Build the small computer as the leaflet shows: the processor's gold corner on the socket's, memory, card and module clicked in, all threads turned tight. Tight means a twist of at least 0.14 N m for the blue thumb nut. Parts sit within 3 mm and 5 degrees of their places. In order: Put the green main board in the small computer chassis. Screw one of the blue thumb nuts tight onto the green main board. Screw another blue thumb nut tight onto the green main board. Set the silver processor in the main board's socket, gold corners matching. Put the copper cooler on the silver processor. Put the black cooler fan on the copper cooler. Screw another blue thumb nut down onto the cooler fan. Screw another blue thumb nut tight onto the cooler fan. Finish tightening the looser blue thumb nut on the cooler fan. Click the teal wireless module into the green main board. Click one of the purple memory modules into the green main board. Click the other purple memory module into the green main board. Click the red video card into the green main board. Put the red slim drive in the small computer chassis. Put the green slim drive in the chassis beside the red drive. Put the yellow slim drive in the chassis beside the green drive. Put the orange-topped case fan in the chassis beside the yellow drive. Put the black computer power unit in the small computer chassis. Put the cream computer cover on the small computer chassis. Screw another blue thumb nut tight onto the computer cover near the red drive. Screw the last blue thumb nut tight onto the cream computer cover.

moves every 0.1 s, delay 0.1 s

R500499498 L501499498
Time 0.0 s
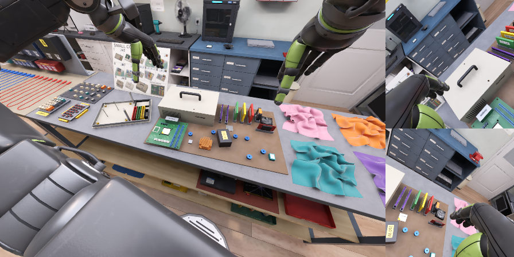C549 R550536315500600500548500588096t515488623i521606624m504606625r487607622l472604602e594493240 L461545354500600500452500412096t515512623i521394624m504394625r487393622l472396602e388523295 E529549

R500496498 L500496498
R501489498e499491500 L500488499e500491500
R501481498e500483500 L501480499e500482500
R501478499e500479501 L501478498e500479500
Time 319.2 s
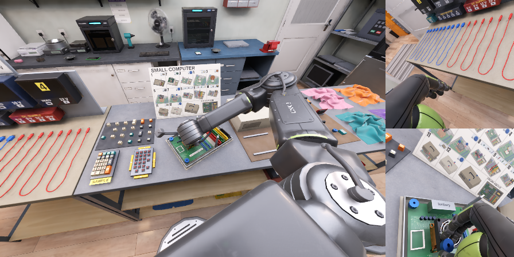C548 R493620336499600499521501598013t515530624i524558625m506559626r490540560l479540555e554551336 L356585244500600500589500455096t515512623i521394624m504394625r487393622l472396602e385579169 E472548

R503499498500552499500e455479502
R503499498500553499500r500501498l500501498e456470498
R503499498500553499500e466476496
R503499498500553500500e479491497
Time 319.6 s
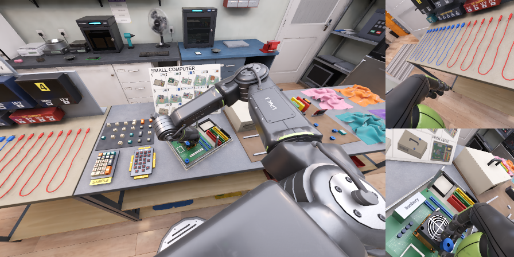C548 R493620336500600500585500553013t516530624i524558625m506559625r490541558l478541552e537540336 L356585243500600500589499455096t515512623i521394624m504394625r487393622l472396602e385579169 E472548

R503499498500552500500t500516495m500490496r500501499l500500499e490499499
R502499498499552500500e496504500
R501499498499552501500
R501499497500553501500r500501499
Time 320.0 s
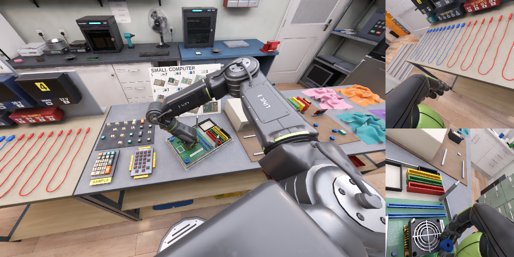C548 R494620335501600500597499475013t515530624i524558625m507559626r490542557l478541551e535542336 L357585243500600500589500455096t515512623i521394624m504394625r487393622l472396602e385579168 E472548

R501499497500553501500
R500499498500552501500e521506502
R500499498500552501500
R500498498500552501500
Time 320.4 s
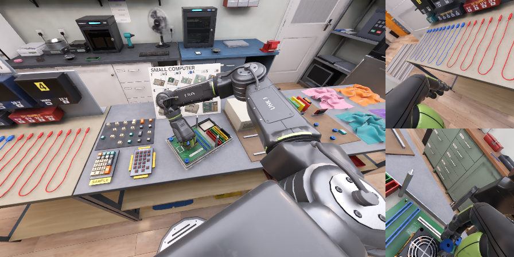C548 R493620335501600500549500413013t515529624i523557625m507558626r490543556l478541551e545545336 L356585243500600500589500455096t515512623i521394624m504394625r487393622l472396602e385579168 E472548

R500499499500552501500
R500499499500552500500
R500498500500553500500t500517495i499494498m499490495
R500499500500553501500
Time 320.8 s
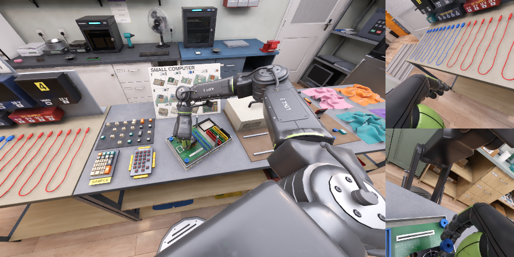C548 R493620335502600500471500404013t515529624i523557625m507558626r490543556l478541551e563546335 L356585243500600500589500455096t515512623i521394624m504394625r487393622l472396602e384579169 E472548

R500499501501551501500
R500498501501545500500
R500498501500537501500
R500498501500521501500
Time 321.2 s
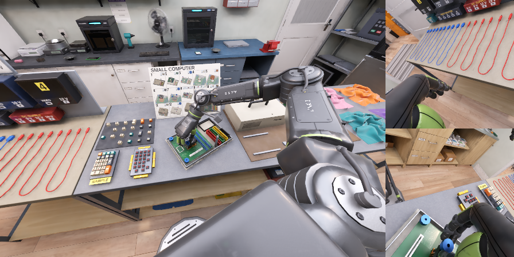C548 R492620335502600500414501448013t514530624i524557625m507559626r490543556l478541551e578543330 L356585244500600500589500455096t515512623i521394624m504394625r487393622l472396602e384579169 E472548

R501498500500507501500
hold
hold
Rt501512496i499496498m499492496
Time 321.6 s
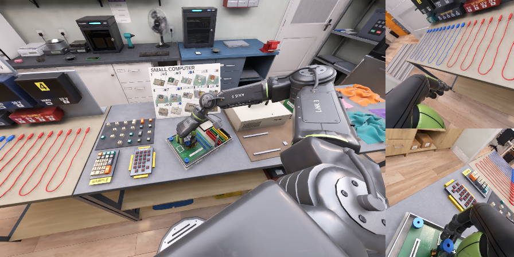C548 R492620335500600499409500459013t514530624i524557625m507559626r490543556l478541551e579543329 L356585244500600500589500455096t515512623i521394624m504394625r487393622l472396602e384578169 E472548

R500499500500497500500t500504499i500499500m500497499
R500499500500485500500t500499500i500501500m500501500
R501498499500472500500t500497500i500503500m500503500
R501499499500460500500t499496500i500505500m500505500
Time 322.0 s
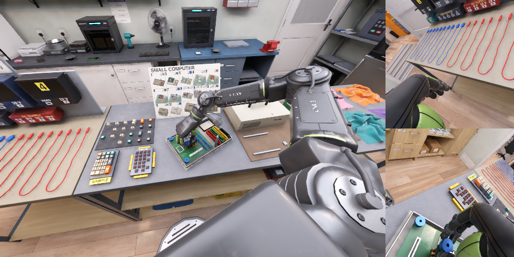C548 R492620335500600499419500441017t515527624i524560625m506560626r490543556l478541551e575545331 L356585244500600500589500455096t515512623i521394624m504394625r487393622l472396602e384578169 E472548

R501500499500451500500t500494500i500509500m500509500r500500503l500499501
R501500498500447500500t500499500m500507500r500499504l501498505e455503513
R502499498500447499500i500504500m500503500r500498507l501499504
R502499498500446499500r500499504
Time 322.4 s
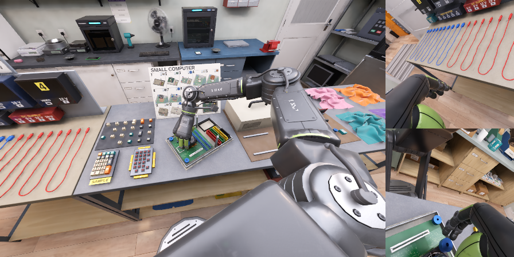C548 R493620335500600500484500401029t515524624i524568625m506568626r490541560l478540555e558547336 L356585244500600500589500455096t515512623i521394624m504394625r487393622l472396602e384579169 E472548

R502500498500446499500r500500503l500500502
R503500499500446499500t500501500r500500502
R503499500500447499500l500500502e465495500
R502499500501447500500r500500502l500500502
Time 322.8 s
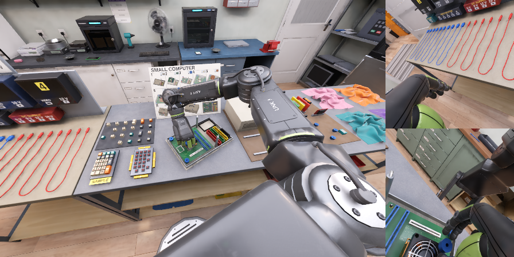C548 R493621335500600499561499421027t515526624i524568625m506568626r490541564l478540557e542547337 L356586244501600500589499455096t515512623i521394624m504394625r487393622l472396602e385579169 E472548

R502499500501447500500
R503500500501447499500r500500502
R502499500500447499500r500499501l501500501e489489498
R502499501500447500500
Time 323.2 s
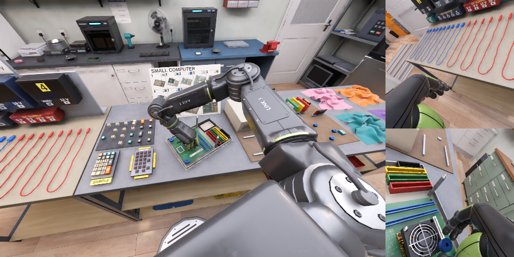C548 R494621335500600499600500491027t515526624i524568625m506568626r490541566l478540559e535543336 L356586244501600500589499455096t515512623i521394624m504394625r487393622l472396602e385579169 E472548

R501499501500448500500
R501499500500447500500l500499501e504484498
R501500500500448500500
R502499500500448500500
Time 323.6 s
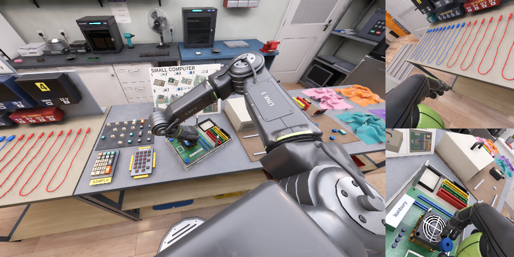C548 R493620336500600499575501566027t515526624i524568625m506568626r490540566l479539560e538536336 L356585244501600500589499455096t515512623i521394624m504394625r487393622l472396602e385579169 E472548

R501498501500448500500
R501500500500448500500e535495499
R500500499500447501500e548504498
R500499499500447501500e560512495
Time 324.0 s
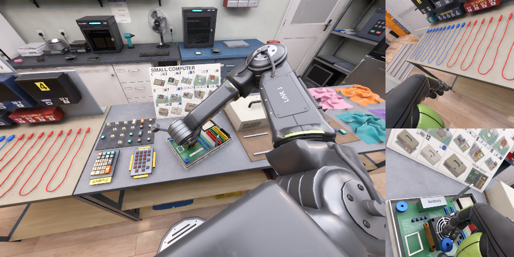C548 R493620336501600499504501600027t515526624i524568625m506568626r490540566l479539560e554534335 L356585244501600500589500455096t515512623i521394624m504394625r487393622l472396602e385579169 E472548

R500499499500448501500e565523489
R501500500500447501500e563520483
R501500501500448501500
R500498501500455501500e536505484
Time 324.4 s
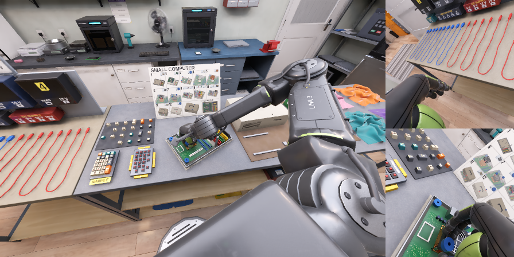C548 R492620335501600499431502572027t515526624i524568625m506568626r490540566l479539560e577540329 L356585244500600500589500455096t515512623i521394624m504394625r487393622l472396602e384579169 E472548

R500498500500464501500e523506489
R501499501500478501500
hold
R501500500
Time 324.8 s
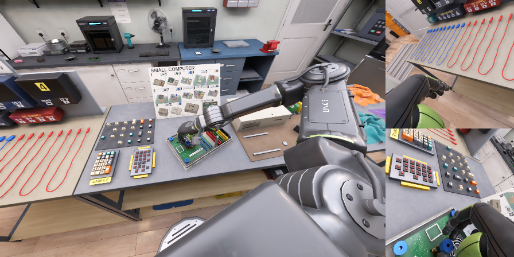C548 R492620335501600500410501543027t515526624i524568625m506568626r490540566l479539560e583541326 L356585244500600500589500455096t515512623i521394624m504394625r487393622l472396602e384579169 E472548

hold
Rt500505500i500495500m500494499
Re504505499
R501499500500501501500t500505500i500495500m500494500
R501499500500502500500t500499500i500494500m500495500
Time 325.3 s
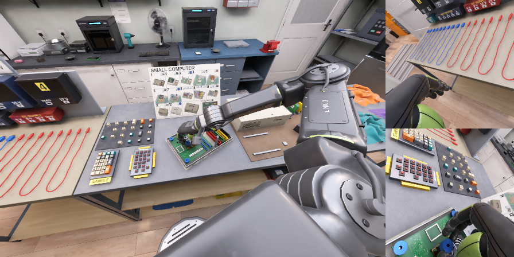C548 R492620335501600499410501544019t515529625i524564625m506562625r490540566l479539560e584542326 L356585244500600500589500455096t515512623i521394624m504394625r487393622l472396602e384579169 E472548

R501499500500502500500t500499500i500495500m500495500e501504500
Ri500494500m500499500e503507499
R501500500500501500500i500494500
R502500499500502500500i499494500
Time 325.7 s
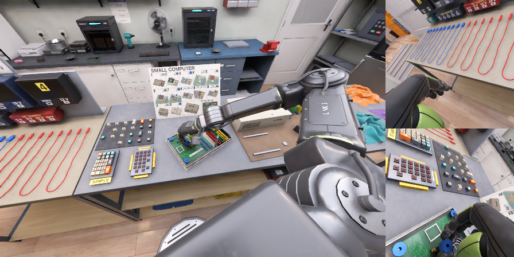C548 R492620336500600499411501546016t515527625i524558626m506560626r490540566l479539560e585544326 L356585244501600500589499455096t515512623i521394624m504394625r487393622l472396602e384579169 E472548

R502499499500503500500t501508498i499497498m500496498l500500499
R502500499500513500500t501514496i498494497m499493497r500500497l501500497
R502500500500526500500t502519495i498491496m499490496
R502499500500538500500t502514496i498492497m499492497r500500497l501501497
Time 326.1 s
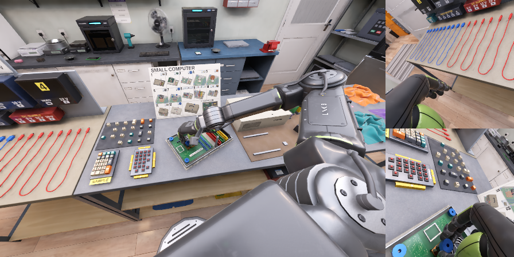C548 R492620336501600499419501559013t514530624i524557626m506559625r490540564l479539558e583546327 L356585244500600500589500455096t515512623i521394624m504394625r487393622l472396602e384579169 E472548

R502499500500547500500t502512497i498493497r500500497l501500497e467508517
R501499500500552500500t502513497i497491497e454505520
R502499500500553500500t502515495i497491496m500492496r500500497l500500498e448502519
R502499500500553499500t502516495m500492496r500500497l500500498
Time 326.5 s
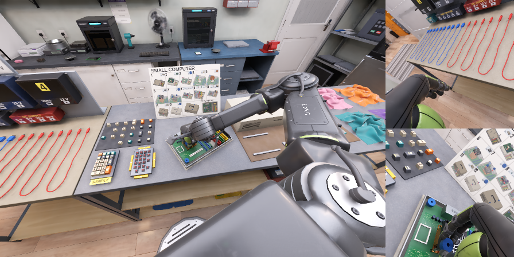C548 R492620336499600499479501598012t514530624i524557626m505558625r491540561l480539555e566549334 L356585244500600500589500455096t515512623i521394624m504394625r487393622l472396602e384579169 E472548

R503499499500553499500i498491496l500500498
R503499499500553499500r499501498l500501498e451497506
R503499499500553499500e451477503 Le500500499
R503499499500552499500e457470499
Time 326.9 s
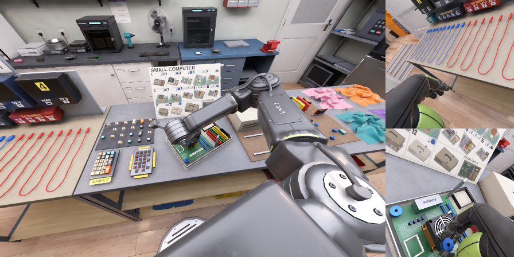C548 R493620336500600499556501583012t514531624i524557625m506558625r490540558l479540552e545547337 L356585244500600500589500455096t515512623i521394624m504394625r487393622l472396602e385579169 E472548

R503498498500553499500m500492497r500501499l500501499e467476497
R503498498500553500500e477487497
R502498498500553500500e487495498
R502498498500553500500r500501499l500501499
